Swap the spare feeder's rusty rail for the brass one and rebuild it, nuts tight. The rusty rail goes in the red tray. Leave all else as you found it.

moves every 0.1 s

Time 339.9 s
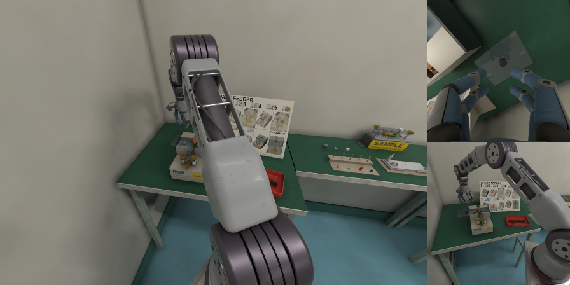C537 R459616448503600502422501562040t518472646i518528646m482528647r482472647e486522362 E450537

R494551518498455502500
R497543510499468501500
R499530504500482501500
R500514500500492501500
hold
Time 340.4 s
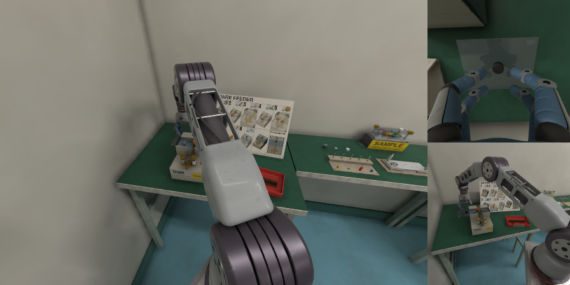C537 R457635453500600500402500517040t518472646i518528646m482528647r482472647e485536369 E450537

hold
hold
hold
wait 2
R500506501500501499500t500503500i500497500m500497500r500504500
R500512502t500507500i500493500m500493500r500508500
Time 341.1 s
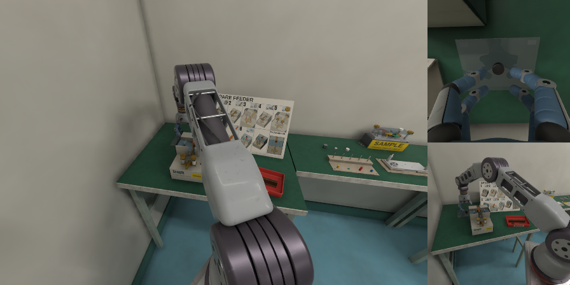C537 R457636453500600500402500518037t518474646i518527646m482527647r482473647e484537370 E450537

R500514501t500509500i500490500m500490500r500510500
R501510500t500510500i500489500m500489500r500506500
R501507500t500505500i500495500m500495500r500506500
Rt500501500r500502500
Rt500504499i500494498m500495498r500507498
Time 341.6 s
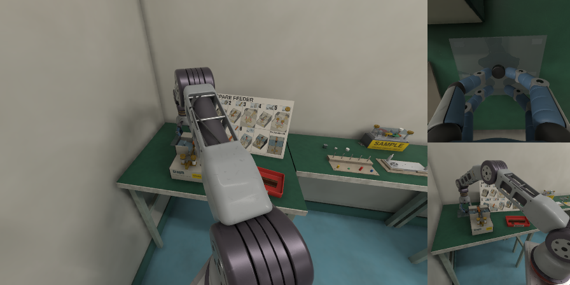C537 R458640453501600500402501518020t518482647i518518647m482517647r482483647e484540371 E450537

Rt500508496i500488495m500489495r500512495
Rt500511495i500484493m500485493r500515493
Rt500507497i500490496m500495498r500506498
Rt500503499i500495499m500504502r500496502
hold
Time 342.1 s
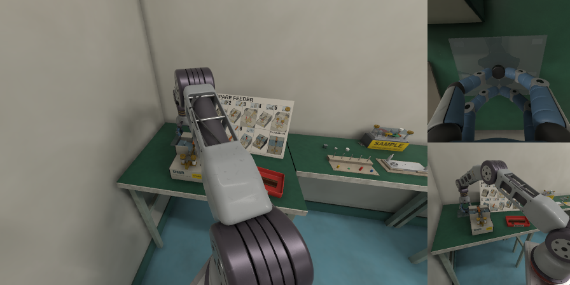C537 R457640453501600500402501518019t518482646i518517646m482509643r482491644e484540371 E450537

Rt500504499
Ri500494498
Rt500505499i500493498m500499500r500501500
hold
R500499500
R500493500
R500483500
R500466500
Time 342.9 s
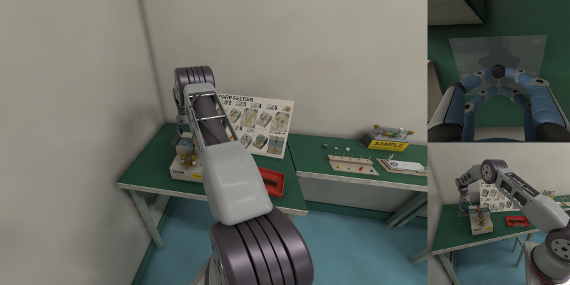C537 R458637453501600500402501518019t518483647i518518646m482510644r482490644e484538370 E450537

R500452500
R500441500t500507498i500491497m500498500r500502499
R500440499t500508497i500489496m500497499r500503498
R503448493t500509497i500487496m500495498r500505498
R508460484t500509496i500485495m500495498r500505498
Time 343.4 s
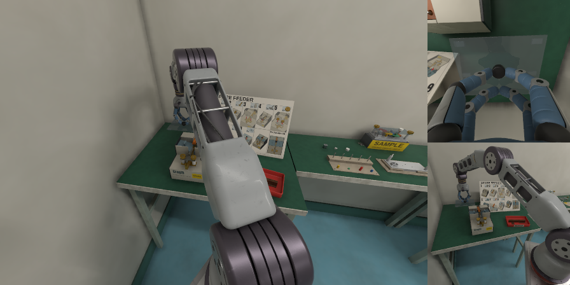C537 R458610452500600501402500518018t518483646i518517646m482508643r482493643e486525364 E450537

R516473467t500511496i500484494m500495498r500505498
R523482452m500495498r500505498
R527492442r500504498
R528500441t500510496i500485494m500496498
R526506445i500486495m500497499r500503499
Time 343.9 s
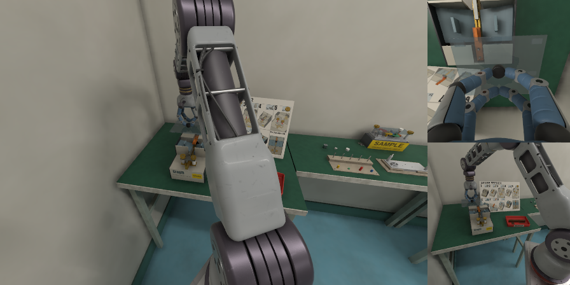C537 R469603429500600501402500518017t518483646i518517646m482507643r482494642e493500346 E450537

R522510453t500509497r500502499
R514512469
R507510484m500497499
R503506495i500487495m500498499r500502499
R501502498
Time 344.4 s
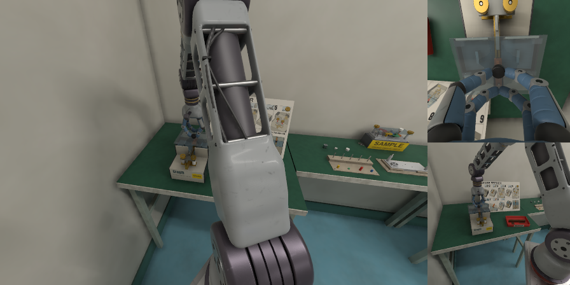C537 R476607414500600500402500518018t518483647i518517646m482507643r482494643e497493338 E450537

Rt500508497i500488496r500501500
Rm500499499
hold
R500499501500501500500
hold
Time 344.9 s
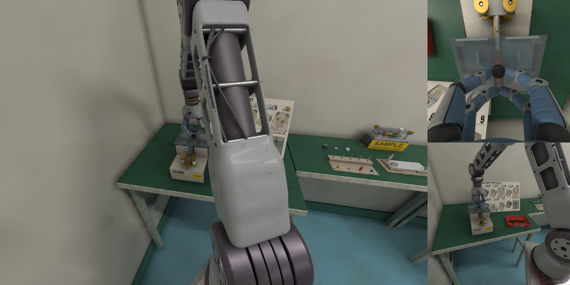C537 R476607414501600500402501519018t518483647i518517646m482507643r482493643e497493338 E450537

R500500500r500502499
Rm500498499
hold
hold
R501500500
R501501500501499500500
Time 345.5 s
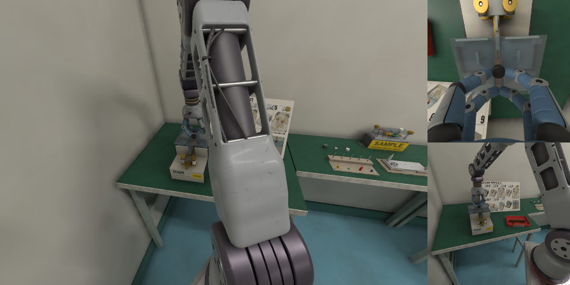C537 R476608414501600500402501519018t518483647i518517646m482507643r482493643e497493338 E450537

R501503500
R500504500
R500504500
R500504500
R500504500
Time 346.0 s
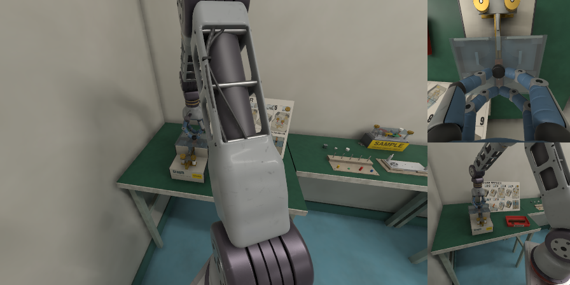C537 R476609414501600501402500518018t518483647i518517646m482507643r482493643e497493339 E450537

R500504500
R500502500
Rt500509496i500487495r500502499
Rm500497499
Rr500503499
Rt500511496i500485494m500495498r500505498
Ri500484494
R500501500m500495498
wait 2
Rt500506498i500492497m500497499r500502499
Rt500501500i500499500m500501500r500501500
Rt500499500i500501500r500499500
Rm500501500
R500501500499500501500t500499500i500501500m500501500r500499500
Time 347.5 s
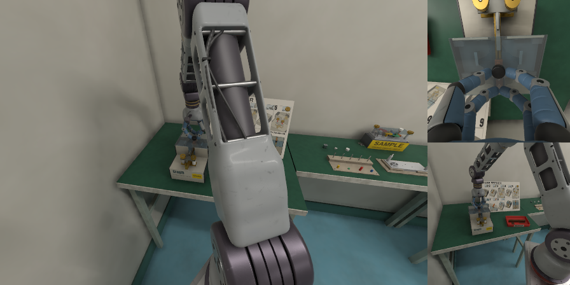C537 R476610414501600501402500518021t518482646i518519646m482508643r482493643e497493339 E450537

R500499500t500499500r500498500
R500493500t500495500i500505500m500505501r500494501
R500486499t500491500i500509500m500514502r500486502
R499480494t500489500i500511500m500518503r500482503
R498475486t500489500i500511500m500519502r500481502
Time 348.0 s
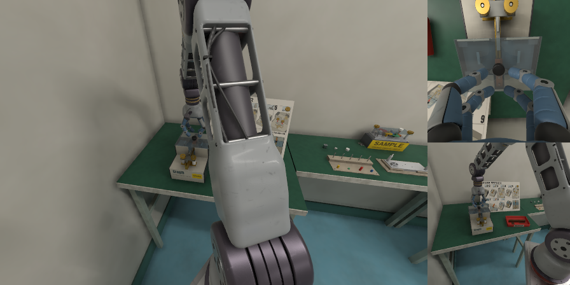C537 R476606413500600500402500518038t518473647i518527647m482520645r482481645e497492337 E450537

R495473470t500489500i500511500m500516501r500483501
R492473456t500492500i500508500m500512501r500487501
R491477449t500496500
R491483452m500504500
R493489463
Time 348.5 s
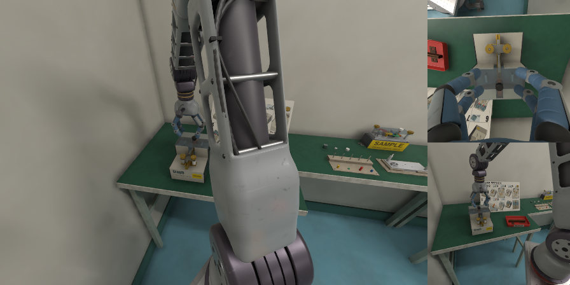C537 R472594395500600501402500518059t518462647i518537647m482537647r482463647e499480318 E450537

R496494476
R499497490
R499499497
R499500500500500500500
hold
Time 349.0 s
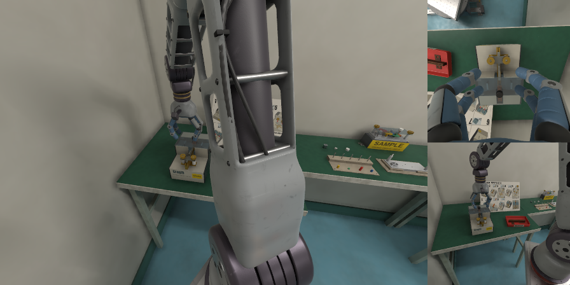C537 R471592387500600500402500518059t518462647i518538647m482538646r482462647e500478313 E450537

hold
hold
hold
hold
hold
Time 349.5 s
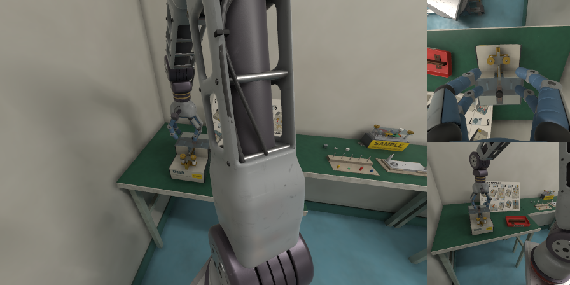C537 R471592387500600501402500518059t518462647i518538647m482538646r482462647e500478313 E450537

hold
hold
hold
hold
hold
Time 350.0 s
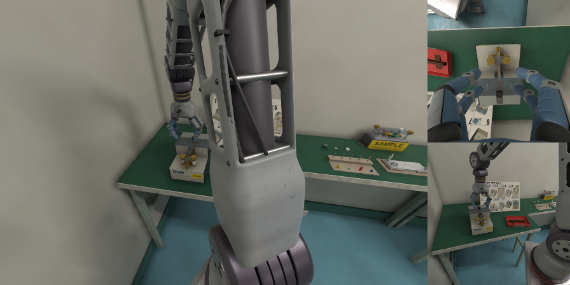C537 R471592387500600501402500518059t518462647i518538647m482538646r482462647e500478313 E450537

done
